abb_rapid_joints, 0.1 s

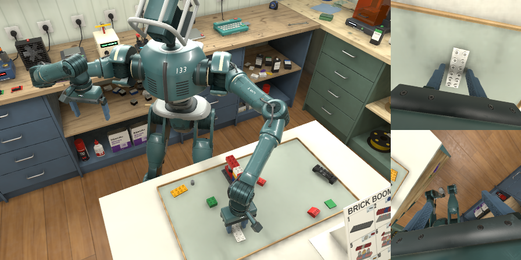R joints 98 57 -64 120 -68 115 -111, 345 -234 286, 0 0 -100, 0 -100 0, 110. L joints 94 43 -116 68 -78 70 52, 558 340 24, 0 0 -100, 50 -87 0, 47. Torso joints 379. Base. Camera 1065 306 958, -71 -15 -68, -18 98 -2
T_ROB_R: MoveAbsJ [98.1,56.6,-64.2,119.9,-68.2,115.3,-110.7], vmax, fine, tool0;
T_ROB_R: g_MoveTo 110.0;
T_ROB_L: MoveAbsJ [93.8,43.2,-115.7,67.9,-78.1,69.9,51.7], vmax, fine, tool0;
T_ROB_L: g_MoveTo 46.8;
Set_torso [378.8];
Set_base [0.0,0.0,0.0];

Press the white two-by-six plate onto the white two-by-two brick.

T_ROB_L: MoveAbsJ [93.5,43.1,-115.8,67.9,-78.2,69.5,51.9], vmax, fine, tool0;
